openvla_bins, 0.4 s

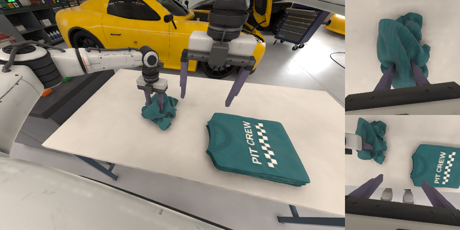R 102 -55 361, 0 66 76, 96 21 -18, 128. L -90 -43 617, 0 66 76, 96 21 -18, 51. Base. Head 16 49. Camera 507, 0 -66 -76

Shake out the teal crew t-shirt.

128 128 128 128 128 128 255 128 128 128 128 128 128 63 128 128 128 128 128
